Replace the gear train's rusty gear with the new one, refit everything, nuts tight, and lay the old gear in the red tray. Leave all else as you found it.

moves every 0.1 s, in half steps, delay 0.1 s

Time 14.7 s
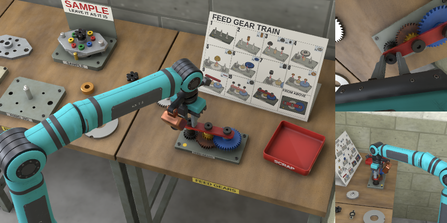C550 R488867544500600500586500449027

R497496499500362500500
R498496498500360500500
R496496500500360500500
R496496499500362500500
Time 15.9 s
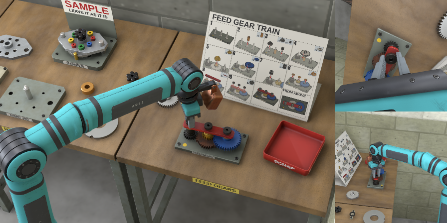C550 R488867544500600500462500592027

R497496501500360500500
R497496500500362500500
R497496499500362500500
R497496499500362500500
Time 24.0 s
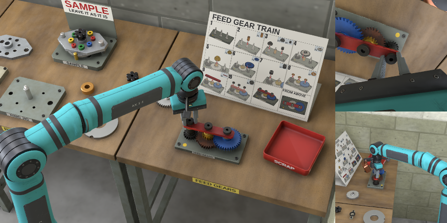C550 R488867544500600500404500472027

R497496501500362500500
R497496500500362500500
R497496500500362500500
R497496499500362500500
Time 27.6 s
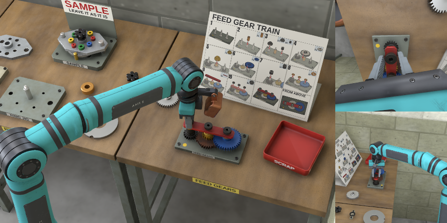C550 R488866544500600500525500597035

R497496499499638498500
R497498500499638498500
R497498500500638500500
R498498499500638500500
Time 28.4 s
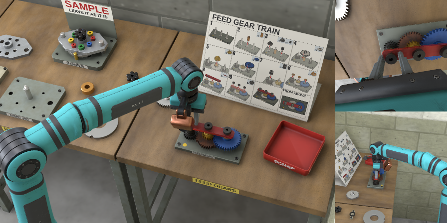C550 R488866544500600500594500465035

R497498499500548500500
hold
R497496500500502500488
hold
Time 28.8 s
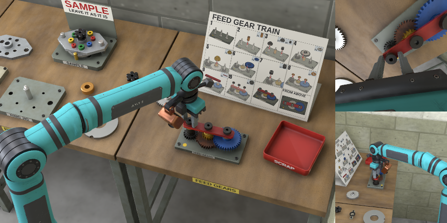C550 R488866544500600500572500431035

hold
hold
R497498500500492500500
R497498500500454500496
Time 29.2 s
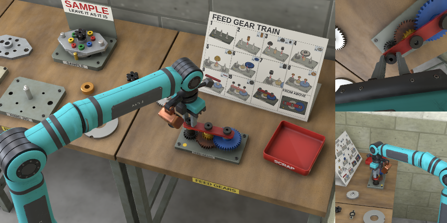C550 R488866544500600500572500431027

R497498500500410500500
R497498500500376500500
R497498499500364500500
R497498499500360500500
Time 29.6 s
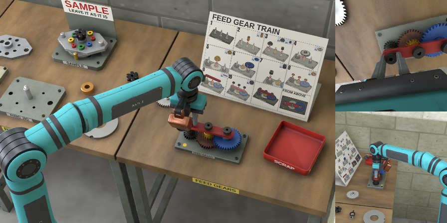C550 R488866544500600500597500477027

R498498498500362500500
R498498500500362500500
R498498499500362500500
R498498499500362500500
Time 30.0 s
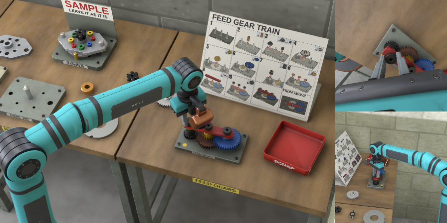C550 R488866544500600500582500557027

R497498500500362500500
R497496500500360500500
R497496499502360499500
R498496500502362500500
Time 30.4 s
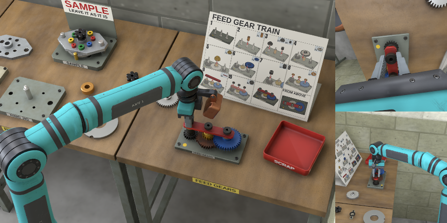C550 R488866544500600499513501599027

R498496500502362500500
R498496500502362500500
R498496499502362501500
R497496501500362500500
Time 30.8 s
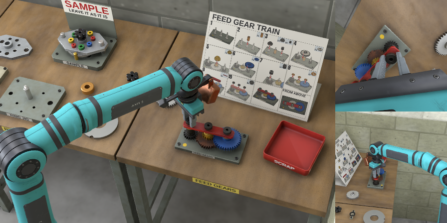C550 R488866544500600500435500576027

R497496500500362500500
R497496499500360500500
R498496501501360502500
R498496500500362502500
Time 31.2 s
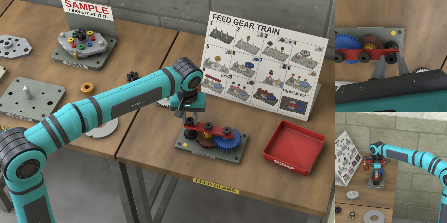C550 R488866544500600500400500502027

R498496500500362500500
R498496499500362500500
R498496499500362500500
R497496500500362500500
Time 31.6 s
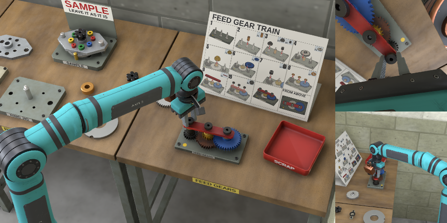C550 R488866544500600500431500427027

R497496500500362500500
R497496499500360500500
R498496500500368500500
R498496500500408500500
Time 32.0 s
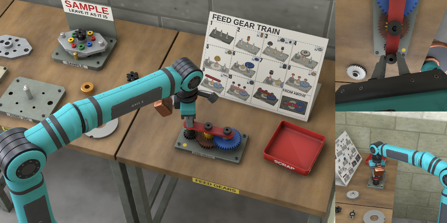C550 R488866544500600500508500400027

R498498500500452500500
hold
hold
hold
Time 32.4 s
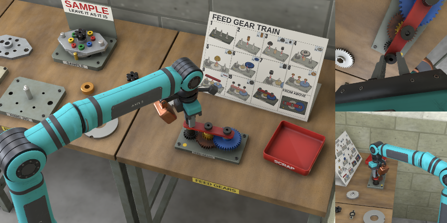C550 R488866544500600500538500407027

R498498499500500500510
R498498499500500500508
hold
hold
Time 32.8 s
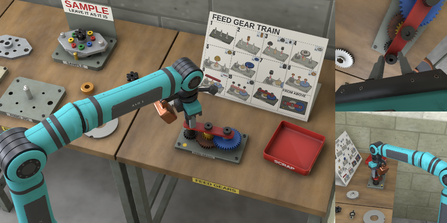C550 R488866544500600500538500407035

R496496498500508500500
R496496498500548500500
R496496499500592500500
R498498499500624500500
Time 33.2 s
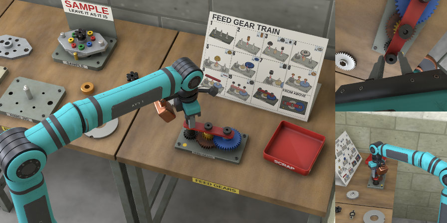C550 R488866544500600500523500403035

R498498500500634500500
R498498500500638500500
R498496499502638499500
R497496499502638499500
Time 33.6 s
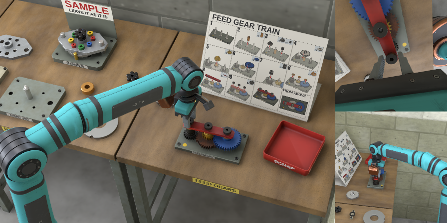C550 R488866544500600500446499416035

R496498498500638500500
R498498499500638500500
R498498499500638500500
R498496499501640498500
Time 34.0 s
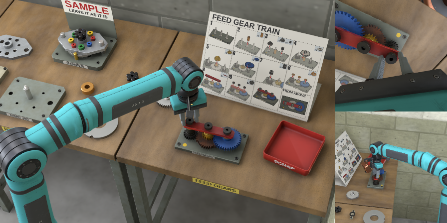C550 R488866544500600500401500483035

R496496498500640498500
R496496499500638500500
R497498499500638500500
R497498499500638500500
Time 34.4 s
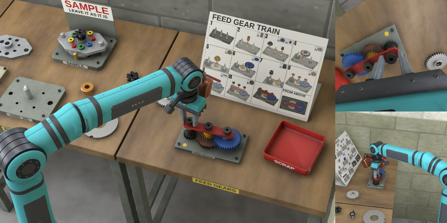C550 R488866544500600500422500562035

R499498499499638499500
R498496499498638499500
R498498499500638500500
R498498500500638500500
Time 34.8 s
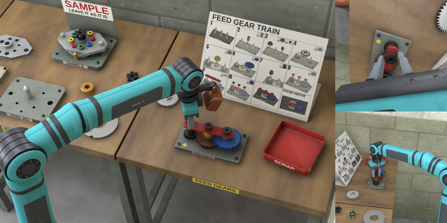C550 R488866544500600500494500600035

R496498498500638500500
R498496499500638500500
R497496499500638500500
R497498500500638500500
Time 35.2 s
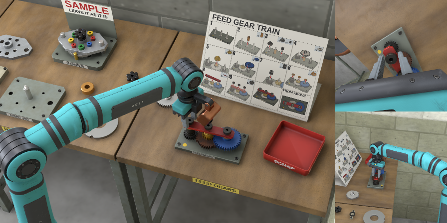C550 R488866544500600501570500572035

R497498500498638499500
R498498499498640499500
R498496499500640500500
R498498498500638502500
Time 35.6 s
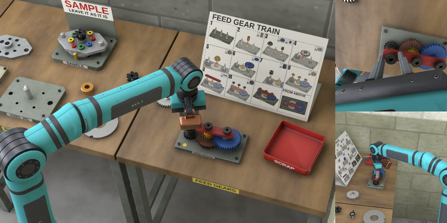C550 R488866544501600500600499496035

R498498498500630502500
R497498499500592500500
R497496499500548500500
hold
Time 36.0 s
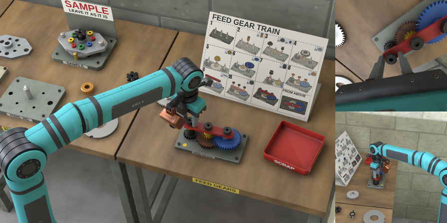C550 R488866544500600500574500433035

R499496499500502500489
R499498499
hold
hold
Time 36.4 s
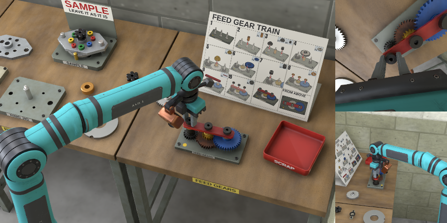C550 R488866544500600500572500431027

R497498500500492500500
R497498500500454500496
R497498500500410500500
R497498500500376500500
R497498499500364500500
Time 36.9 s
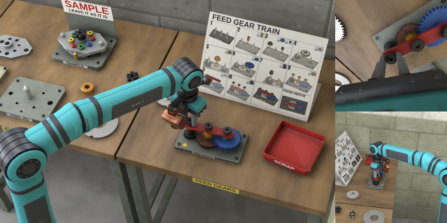C550 R488866544500600500586500449027

R497498499500362500500
R498498498502362500500
R498498500502362500500
R498498499500362500500
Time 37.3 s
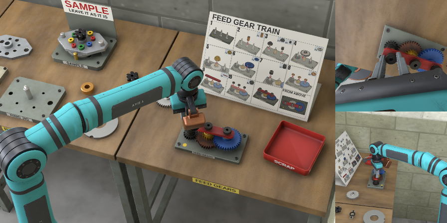C550 R488866544500600500596500529027

R498498499500362500500
R498498499501362498500
R499498498502362499500
R497498499502362499500
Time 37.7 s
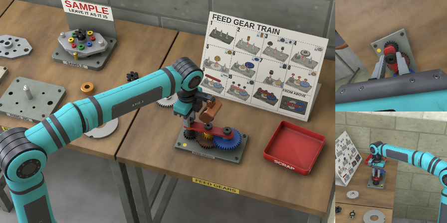C550 R488866544500600500543500590027

R498498500502360500500
R498498500502360500500
R498498500502362500500
R498498499502362501500
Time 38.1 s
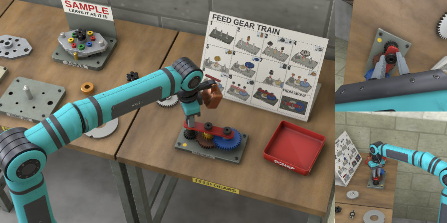C550 R488866544500600500461500592027

R497498501500362500500
R497498500500362500500
R498498501501362502500
R498498501501360502500
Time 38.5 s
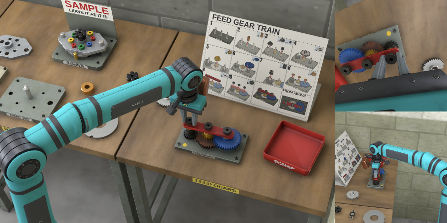C550 R488866544500600500406500533027

R498496500502360500500
R498496500502362500500
R498496501500362500500
R497496501500362500500
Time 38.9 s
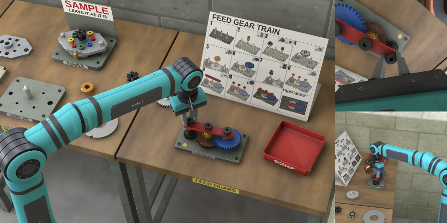C550 R488866544500600500412500452027

R497496500500362500500
R497496500500362500500
R497496499500362500500
R498496500500368500500
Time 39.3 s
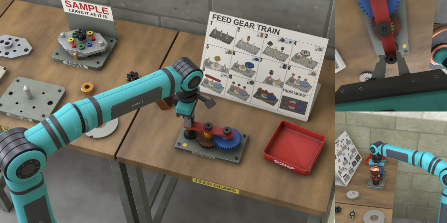C550 R488866544500600500476500403027

R496496500500408500500
R496496499500452500500
hold
hold
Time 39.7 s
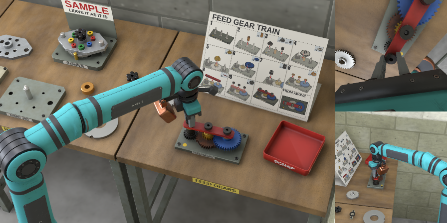C550 R488866544500600500536500407027

hold
R496498498500500500510
R498498499500500500508
hold
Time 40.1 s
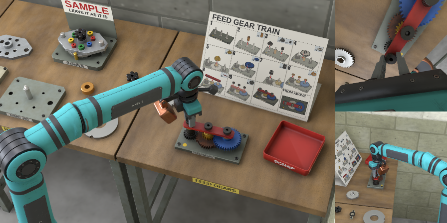C550 R488866544500600500538500407028

R498498499
R498498499500508500500
R496498498500548500500
R496498499500592500500
